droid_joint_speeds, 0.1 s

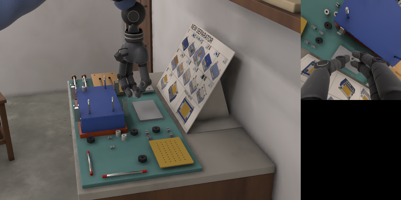R joints 123 18 -115 101 -69 28 46, 745 -1 108, -1 2 -100, -58 82 2, 2, tips 0 -13 176, 15 12 178, -15 10 177. Torso joints 526. Base. Camera 577 -1286 650, 15 90 -41, 98 -18 -2

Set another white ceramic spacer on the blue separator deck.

[0.06, -0.13, 0.21, 0.13, 0.02, 0.10, 0.26, 1.00, 0.000, 0.000, 0.000, 0.000, 0.000, 0.000, 0.000, 0.000, 0.000, -0.003, 0.000, 0.000, 0.00]
